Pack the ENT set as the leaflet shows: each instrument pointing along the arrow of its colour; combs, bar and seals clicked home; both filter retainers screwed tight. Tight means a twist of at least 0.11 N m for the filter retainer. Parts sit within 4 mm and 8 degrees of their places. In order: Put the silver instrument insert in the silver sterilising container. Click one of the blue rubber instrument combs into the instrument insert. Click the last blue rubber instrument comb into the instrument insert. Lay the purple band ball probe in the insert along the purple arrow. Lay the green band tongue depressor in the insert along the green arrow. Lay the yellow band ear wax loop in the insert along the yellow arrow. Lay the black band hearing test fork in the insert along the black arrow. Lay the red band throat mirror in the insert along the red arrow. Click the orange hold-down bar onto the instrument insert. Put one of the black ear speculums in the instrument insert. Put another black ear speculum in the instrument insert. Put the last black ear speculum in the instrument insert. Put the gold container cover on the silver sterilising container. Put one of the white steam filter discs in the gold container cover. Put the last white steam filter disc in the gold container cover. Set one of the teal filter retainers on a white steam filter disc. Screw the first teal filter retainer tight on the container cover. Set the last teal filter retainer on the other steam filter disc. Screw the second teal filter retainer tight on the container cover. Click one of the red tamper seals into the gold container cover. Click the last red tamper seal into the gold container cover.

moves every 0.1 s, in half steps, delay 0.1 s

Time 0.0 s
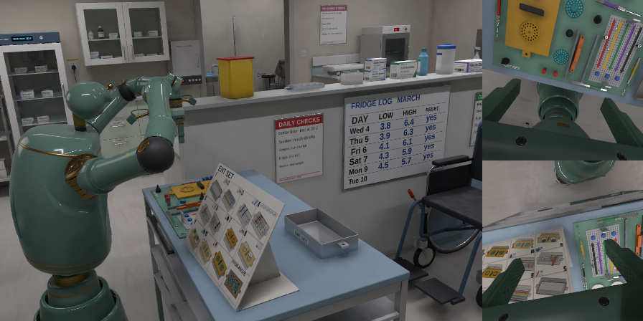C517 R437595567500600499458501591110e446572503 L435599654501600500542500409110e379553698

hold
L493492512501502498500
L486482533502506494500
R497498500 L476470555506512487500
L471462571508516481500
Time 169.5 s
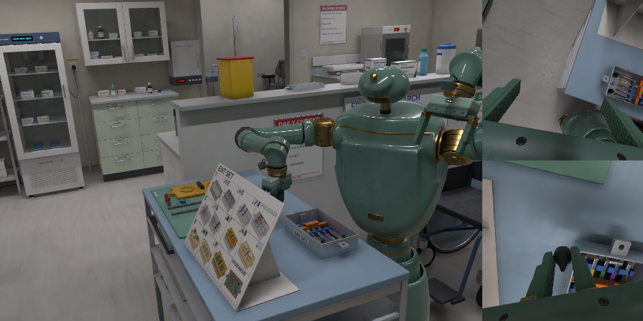C517 R532650583499600500570500572023e504601650 L623576501461589477450500586110e704567513

R595502420498532499500
R594502419498530499500
R592502418497528500500
R589502418496524499500e555496398
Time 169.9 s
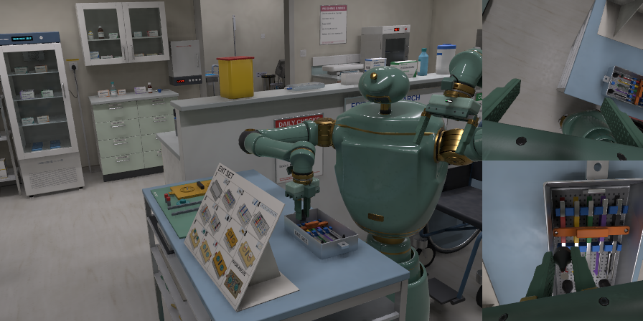C517 R551651567500600501584499554023e509598626 L623576501461589477450500586110e704567513

R583504423496520499500e556502409
R565510439498514499500e548508431
R544516458498510499500
R522512479
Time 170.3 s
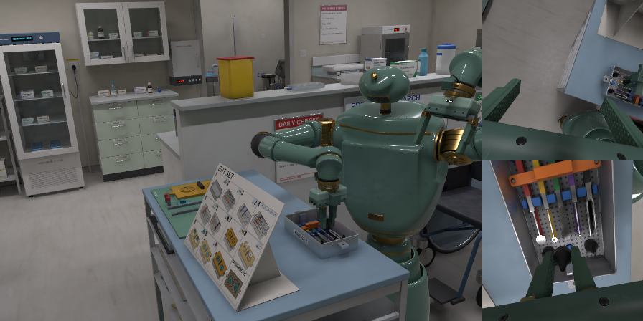C517 R568652552500600500591500541023e520597606 L624576501461589477450500586110e704567513

R508504493
hold
hold
R499522502
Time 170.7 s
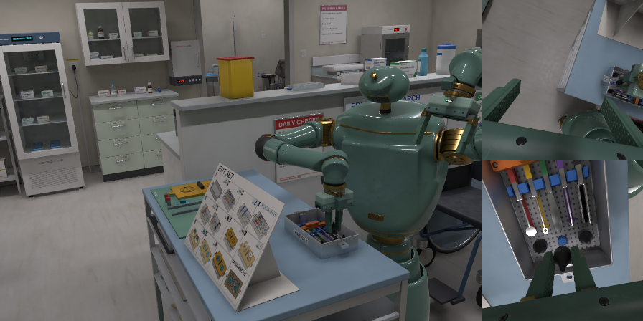C517 R571654549501600499592499539023e522598603 L623576501461589477450500586110e704567513

R499542502
R499548502
R500540500
R502532501
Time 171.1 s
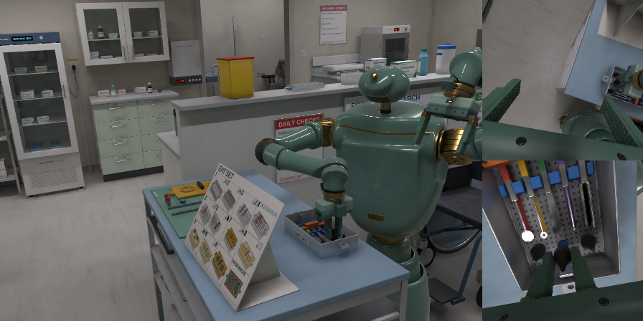C517 R570660549501600500592499539023e522603603 L623576501461589477450500586110e704567513

R502524501
R500516503
R499512502
hold
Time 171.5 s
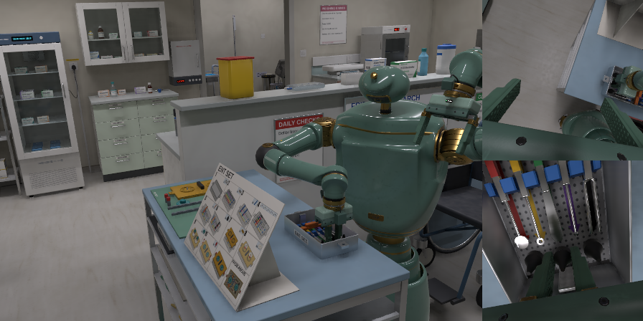C517 R570666549501600499592499539023e523607604 L623576501461589477450500586110e704567513

hold
hold
R502500501500500500510
R502500501500500500507
hold
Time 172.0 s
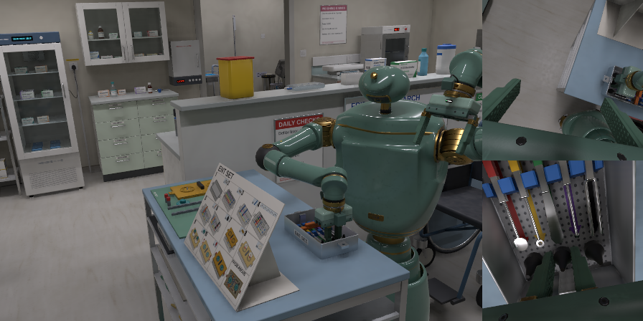C517 R570667549501600499592499539029e523607604 L623576501461589477450500586110e704567513

R500498500
hold
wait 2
R502482501
R500464500
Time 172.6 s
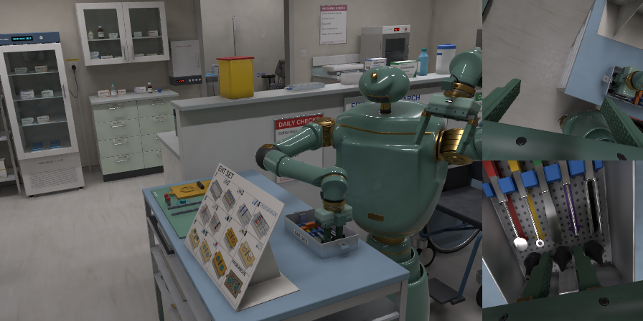C517 R570667549501600499592499539030e523607604 L623576501461589477450500586110e704567513

R500444500
R495432506
R472432534
R444444566500500500504
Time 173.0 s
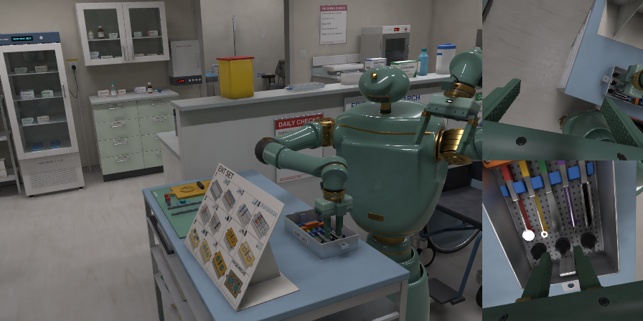C517 R570656549501600499592499539030e522600604 L623576501461589477450500586110e704567513

R424468591e435486599
R415490601e437504616
R412502606e445512628
R410502608
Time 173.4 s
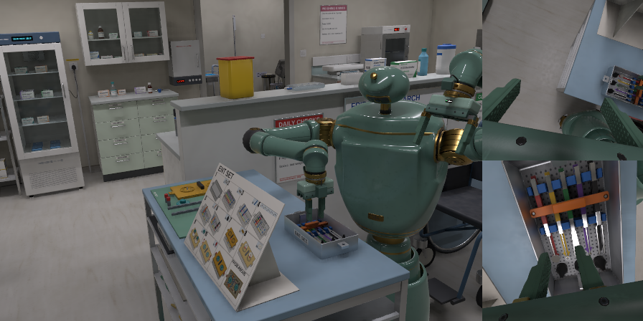C517 R556649565501600498592500539034e510596623 L623576501461589478450500586110e704567513

R410504608
R410504608
R410504608
R410504608
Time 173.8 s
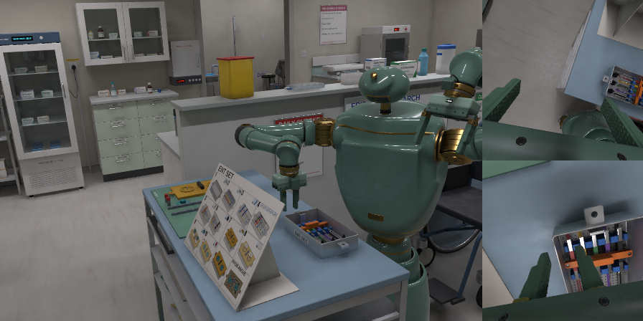C517 R538650587501600498592500539034e504598652 L623576501461589477450500586110e704567513

R410504608
R410504608
R410504608
R412504609
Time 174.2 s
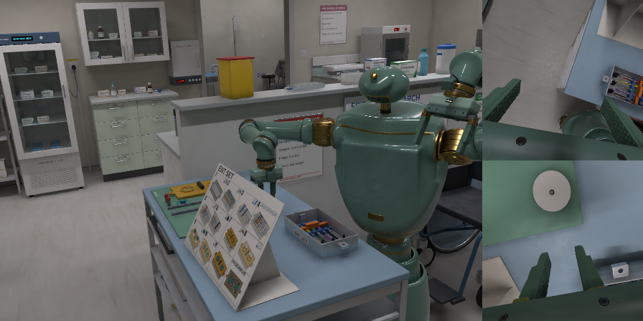C517 R519650609500600498592501539034e509599682 L623576501461589477450500586110e704567513

R412504609
R410504608
R409504609
R409504609
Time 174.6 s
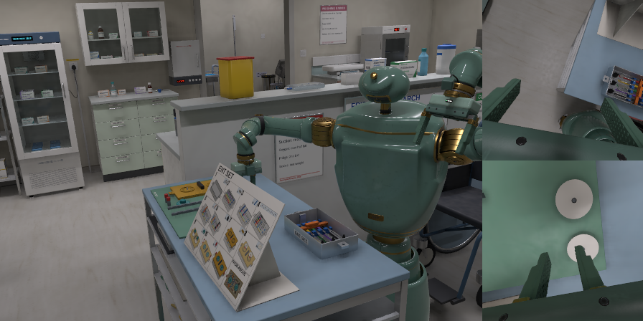C517 R501651631500600498592501539034e520598702 L623576501461589477450500586110e704567513

R410504608e532504536
R410504608e525506526
R412504609e519506521
R412504609e508506509
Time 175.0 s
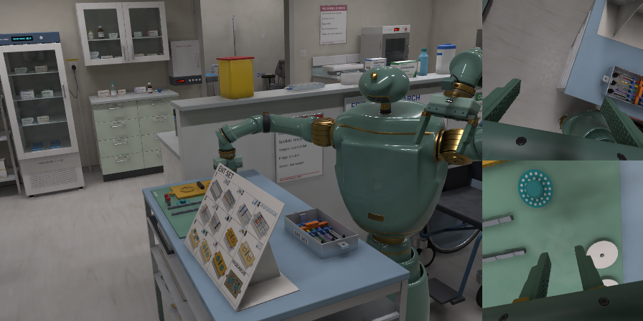C517 R482651652500600498592501539034e528598710 L623576501461589477450500586110e704567513

R410502608
R412506609
R414504603
R419504597
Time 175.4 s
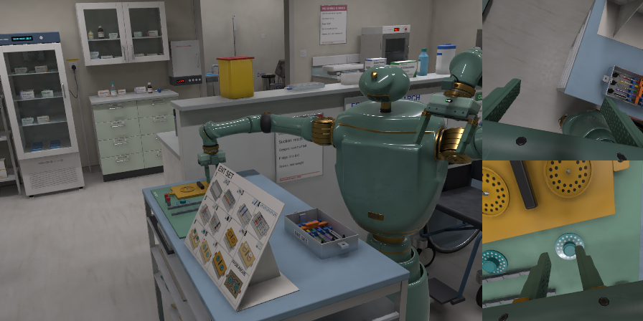C517 R464652674500600498592501539034e528598710 L623576501461589477450500586110e705567513

R437506578
R453510558
R475506531
hold
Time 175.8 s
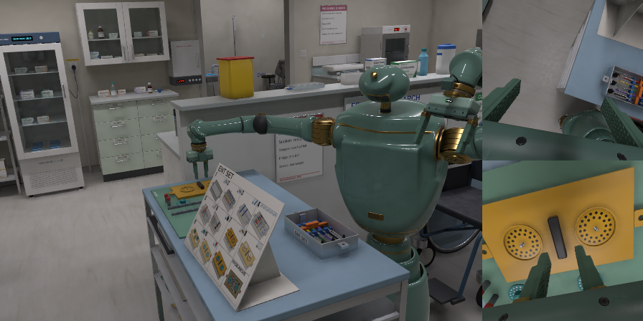C517 R451654690500600498592501539034e522598704 L623576501461589477450500586110e705567513

hold
R500500503
R499504502
R499520502
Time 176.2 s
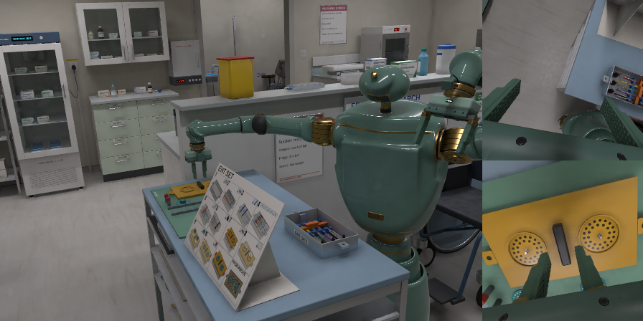C517 R449654692499600499592502539034e522598704 L623576501461589477450500586110e705567513

R500536500
R500540500
R502534501
R502524501502502501500
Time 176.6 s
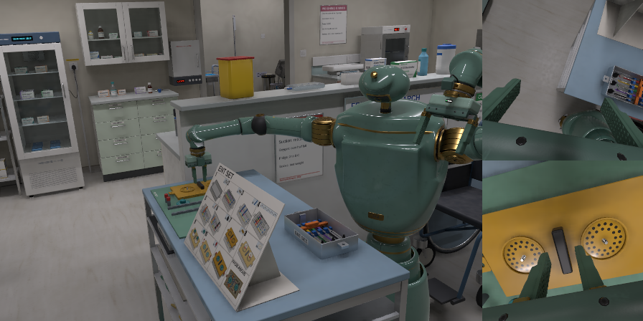C517 R449660692499600499592501539034e521599703 L623576501461589477450500586110e705567513

R500516500
R500508500500500500500
hold
hold
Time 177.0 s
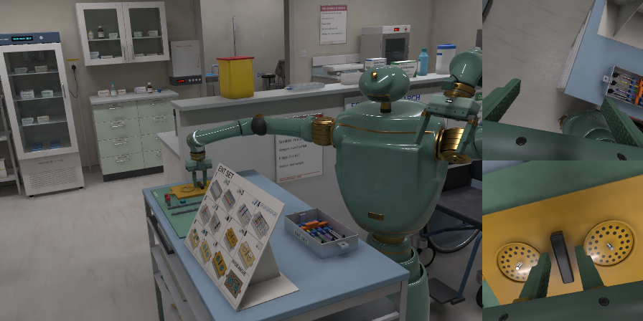C517 R449664692499600500592501539034e521599702 L623576501461589477450500586110e705567513

R502498501500500500466
hold
R500500500
R500500500
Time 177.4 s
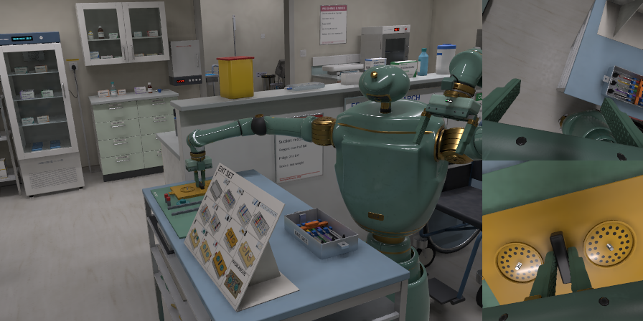C517 R449664692499600500592501539015e521599703 L623576501461589477450500586110e705567513

hold
hold
R500474500
R501446498
R510416488500496500500e510500513
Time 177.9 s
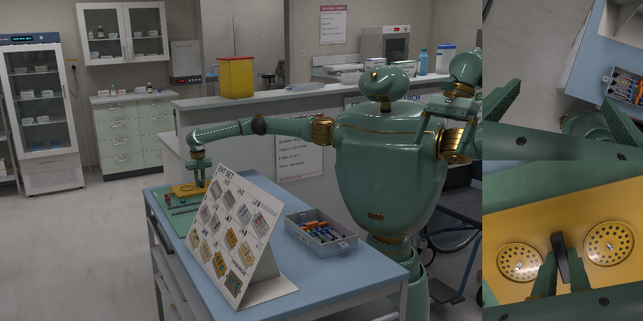C517 R449661692499600500592501539016e521599703 L623576501461589477450500586110e705567513

R522402476500490500500e513502516
R540412457500484500500
R555434439497482500500
R566452428498480499500
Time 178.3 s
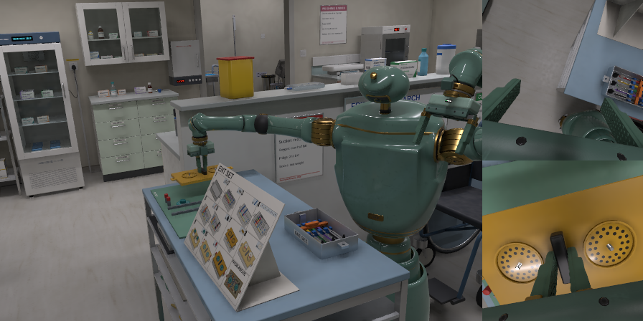C517 R455644685498600500589501546016e524599706 L623576501461589477450500586110e704567513

R570462423498476499500
R571468421498474499500
R571472421498474499500
R570474423498472499500
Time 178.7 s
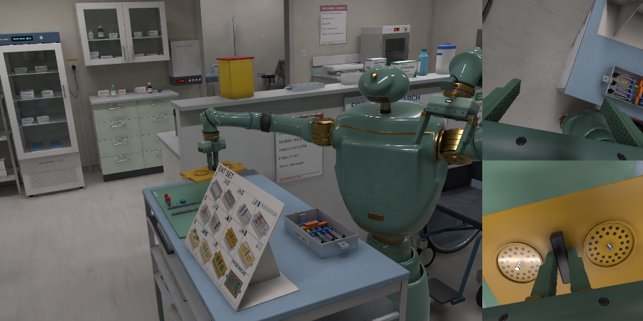C517 R469637670498600500580502560016e528598710 L623576501461589477450500586110e704567513

R570476423498470499500e495502496
R571480421498470499500
R571482421498470499500
R572486424500470497500
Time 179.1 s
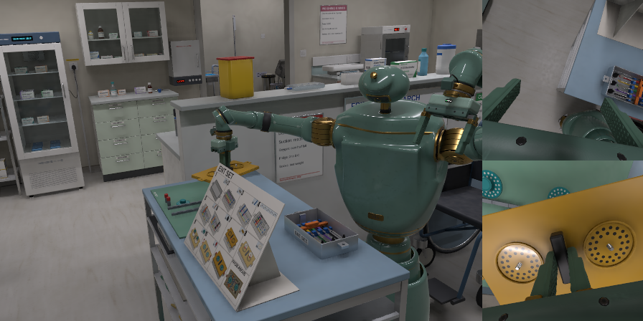C517 R484633654498600499566502575016e528597710 L623576501461589477450500586110e704567513

R572486424500468497500
R570490423498468499500
R570492423498468499500
R572494424498468499500
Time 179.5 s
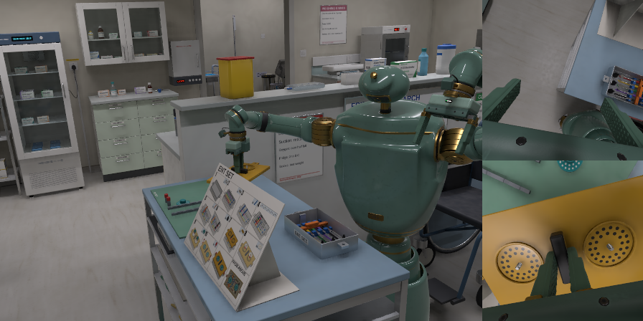C517 R498631638499600499547501588016e523596705 L623576501461589477450500586110e704567513

R572496424498468499500
R570500426498468499500
R570502426498468499500
R572504424498468499500
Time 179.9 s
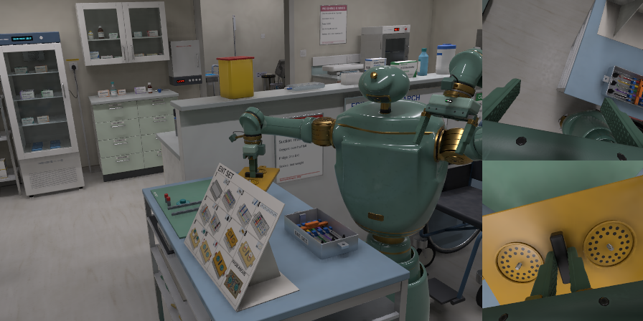C517 R512632623499600499526501597016e515596695 L623576501461589477450500586110e704567513

R572506424501468498500e461498417
R572510424501468498500
R572512424500470500500
R572514424498472499500
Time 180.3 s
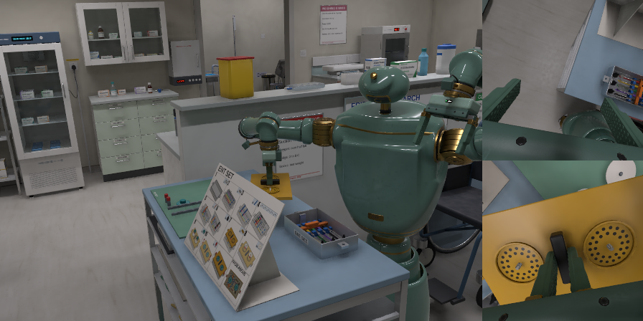C517 R526634607500600500503500600016e508596677 L623576501461589477450500586110e704567513

R572516424498472499500
R572520424498472499500
R573524423500472500500
R574526424500474500500
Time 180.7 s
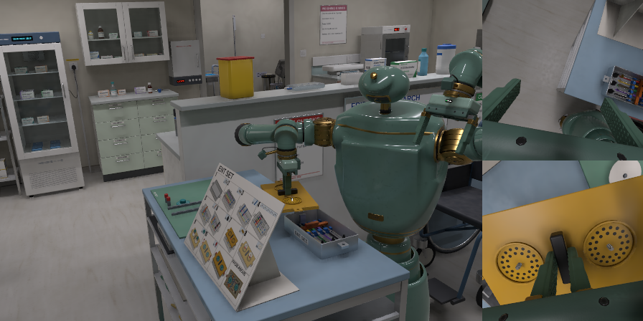C517 R540638591500600499483501599016e504598655 L623576501461589477450500586110e704567513

R574528424498476499500
R573530425498478499500
R569530430498482499500
R558528441498486499500
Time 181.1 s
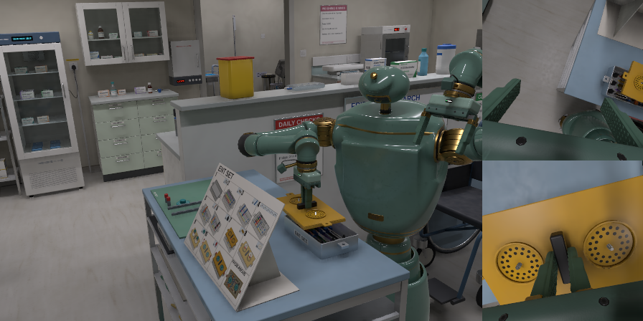C517 R555645575500600500467501594016e507602632 L623576501461589477450500586110e704567513

R542524457498490499500
R523512478
hold
hold
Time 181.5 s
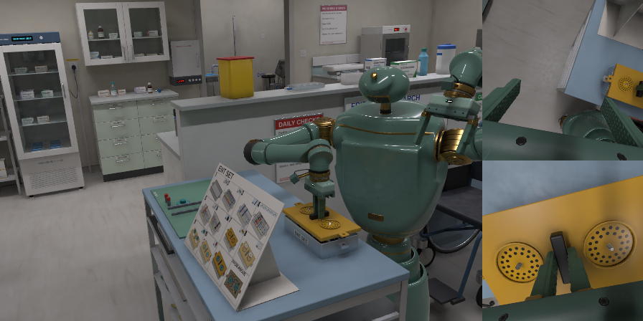C517 R562650567501600499462501592016e512606620 L623576501461589477450500586110e704567513

hold
R501506498
R500516497500498503500
R498520499
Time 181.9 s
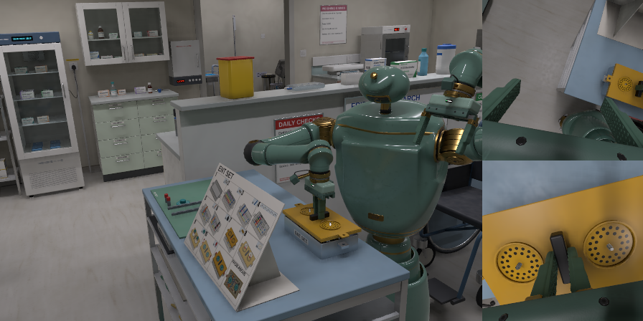C517 R562651567501600499462501592016e512607620 L623576501461589477450500586110e704567513

R500514500
R500510503
R502506501
hold
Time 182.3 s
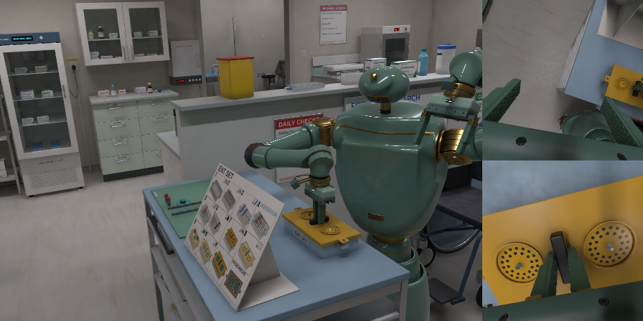C517 R562654567500600499461501592016e513610619 L623576501461589477450500586110e704567513

hold
hold
R500496500500500500500
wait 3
R502500501500500500510
hold
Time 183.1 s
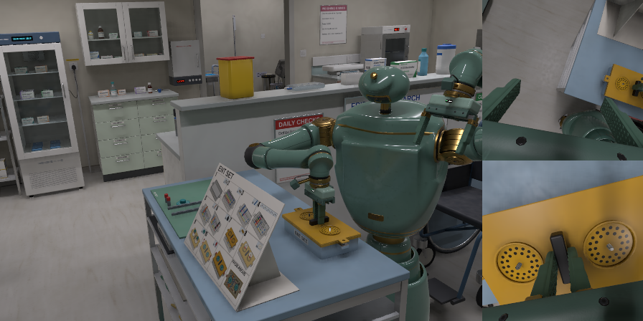C517 R562654567500600499461501592016e513610620 L623576501461589477450500586110e704567513

hold
hold
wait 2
R500472503
R495444506
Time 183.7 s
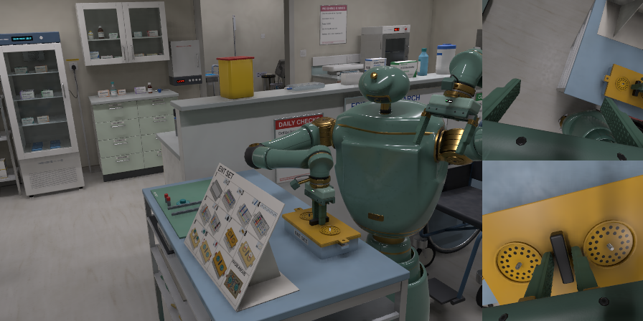C517 R562654567500600499461501592026e513610620 L623576501461589477450500586110e704567513

R480420528
R462414554500500500540
R442420579500500500540
R430436593500498500539
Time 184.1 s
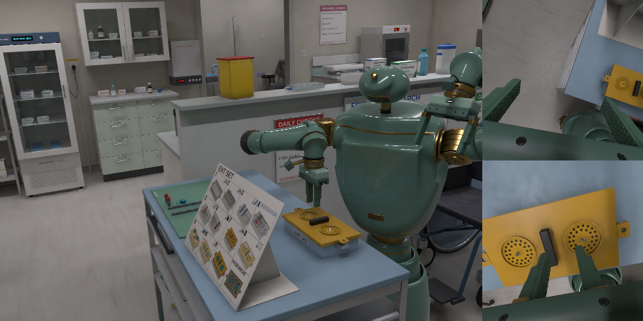C517 R557638574500600498461502592050e509598625 L623576501461589477450500586110e704567513

R425450602
R423460605503498500500e485492637
R422474609503498500500
R421486611
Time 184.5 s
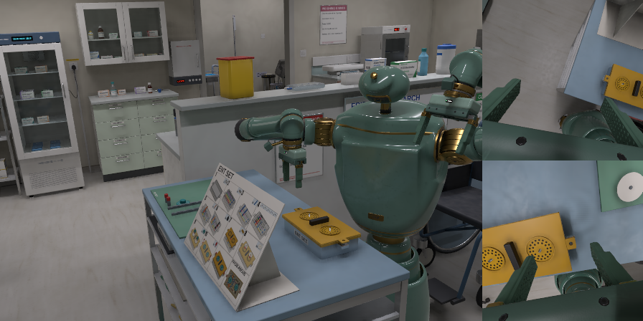C517 R541629595500600498460502591074e504592652 L623576501461589477450500586110e704567513

R419500610503498500500
R419512610
R421526611502498501500
R422538609502498501500
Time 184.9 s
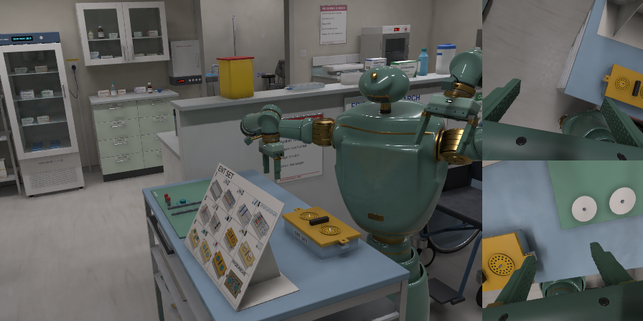C517 R525629618500600498458502591074e510595683 L623576501461589478450500586110e704567513

R425550606
R428560601502498501500e574502593
R440576587
R453588568
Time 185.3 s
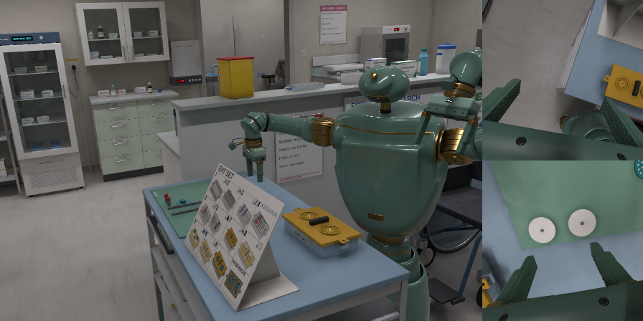C517 R510640638500600498457502590074e525596707 L623576501461589477450500586110e704567513

R473584540
R489568517
R498538506
R500514503502500501500
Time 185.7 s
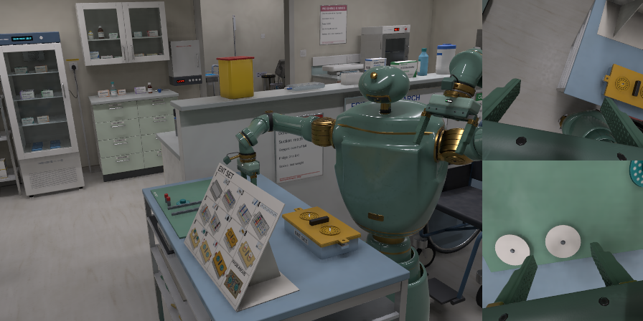C517 R505656645500600498457502590074e531597713 L623576501461589477450500586110e704567513

hold
hold
R500518500
R498536499499500502500
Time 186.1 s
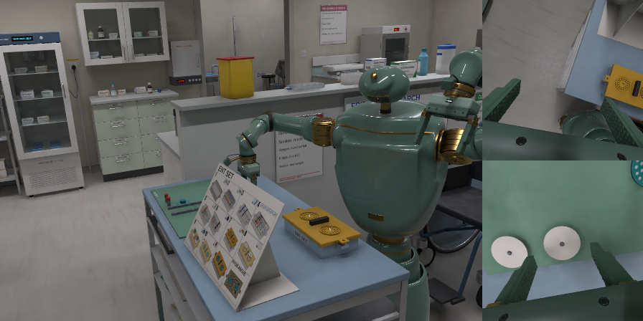C517 R505657645500600499457501590074e531597713 L623576501461589477450500586110e704567513

R500540500
R500534500e498512499
R502524501e497510495
R500516500
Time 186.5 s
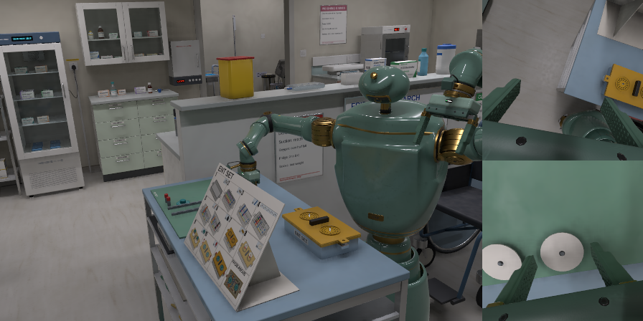C517 R505665645499600498457501590074e531598713 L623576501461589477450500586110e704567513

hold
R502502501
hold
R500500500500500500482
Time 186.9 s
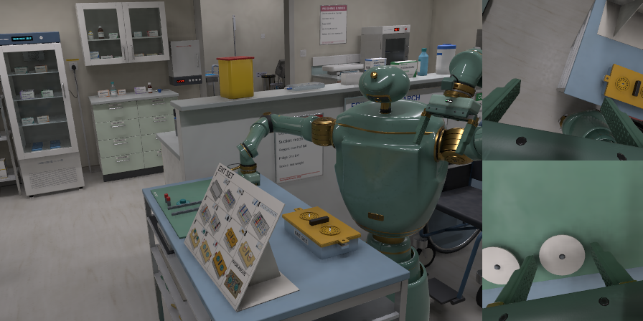C517 R505666645499600498457501590074e530599713 L623576501461589477450500586110e704567513

hold
hold
R502498501500500500494
hold
hold
R500500500
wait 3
R500472500
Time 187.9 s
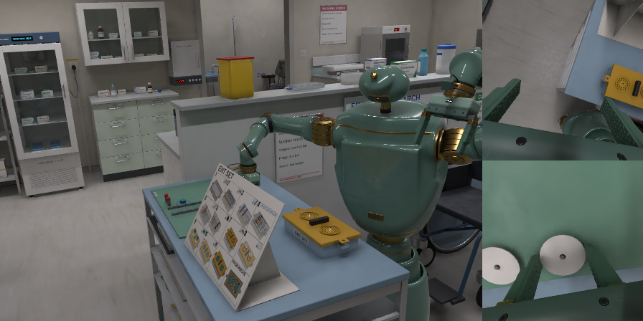C517 R505667645499600498457501590059e530599713 L623576501461589477450500586110e704567513

R501440498
R508410491
R516392480
R534392458501502498500
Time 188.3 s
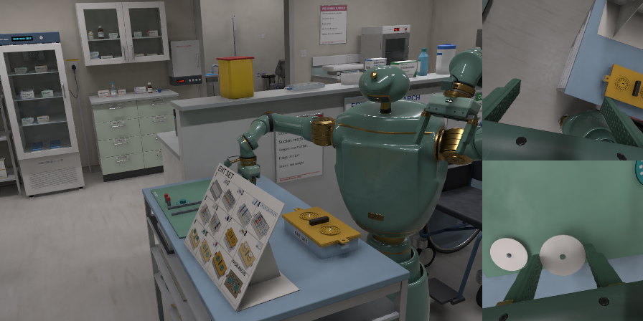C517 R505656644499600498457501590059e531597713 L623576501461589477450500586110e704567513

R553404435
R566426415
R575444404
R582464399500502497500
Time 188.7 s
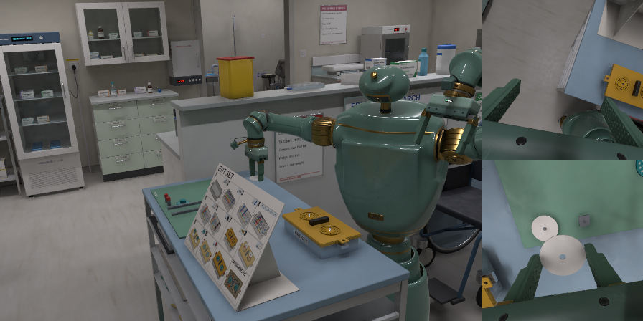C517 R515636632499600499458501591059e522595704 L623576501461589477450500586110e704567513

R586478397e432502368
R586496397500502500500
R586512397500502500500
R585530399498502499500
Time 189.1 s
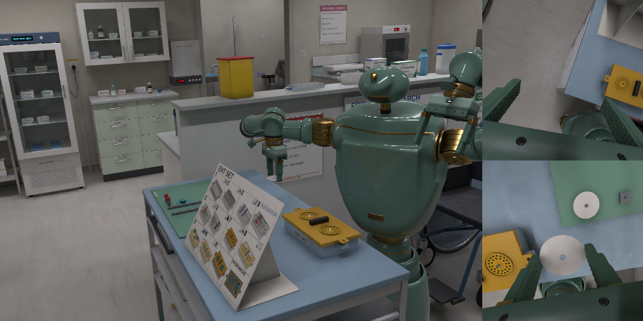C517 R532632612499600499459500591059e507596677 L623576501461589477450500586110e704567513

R584544403498502499500
R577556411
R568562419
R553556437497502500500
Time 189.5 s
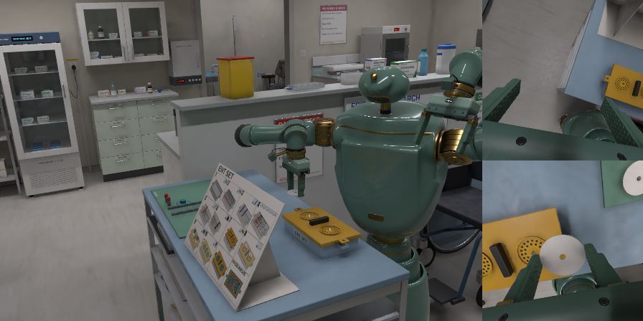C517 R548640592500600500460500592059e504599647 L623576501461589477450500586110e704567513

R540544457
R520524478
R509510492498500499500
hold
